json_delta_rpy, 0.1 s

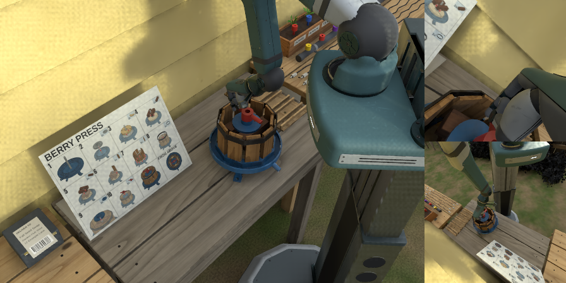R 314 -286 191, 5 -6 -100, 63 -77 8, 0, tips 21 44 80, 18 46 124, 6 44 74. Base. Camera 323 768 1153, 4 -68 -73, -100 -5 -1

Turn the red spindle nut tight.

{"arm": {"position": {"x": -1.8, "y": -1.7, "z": 0.1}, "rotation": {"roll": 0.1, "pitch": 0.0, "yaw": -0.7}}, "base": {"forward": 0.1, "left": 0.0, "turn_left": 0.0}}
